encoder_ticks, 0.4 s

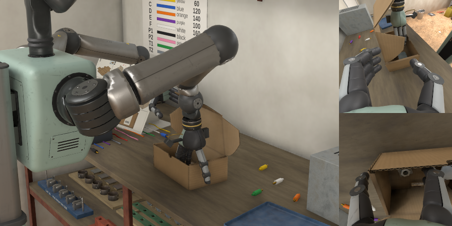R joints 113 14 -124 105 -57 11 94, 512 -60 898, 7 0 -100, 10 99 1, 126, tips 0 -73 146, 23 58 152, 0 74 147, -23 74 147. L joints 100 44 -117 69 -38 74 116, 599 180 1020, -24 -87 -44, -91 35 -20, 66, tips 0 43 145, 23 -41 147, 0 -41 146, -23 -41 147. Torso joints 712. Base. Camera -498 -1326 1591, 56 77 -30, 81 -59 -1
3334,2210,637,3238,1395,2171,3115,126,0,-73,146,23,58,152,0,74,147,-23,74,147,3180,2552,721,2838,1615,2891,3365,66,0,43,145,23,-41,147,0,-41,146,-23,-41,147,712,0,0,2048

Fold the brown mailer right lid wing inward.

3446,2329,686,3365,1386,2174,3132,126,0,-75,145,23,73,147,0,74,147,-23,73,147,3356,2550,546,2971,1661,2819,3122,102,0,63,145,23,-59,147,0,-59,146,-23,-59,147,713,0,0,2048
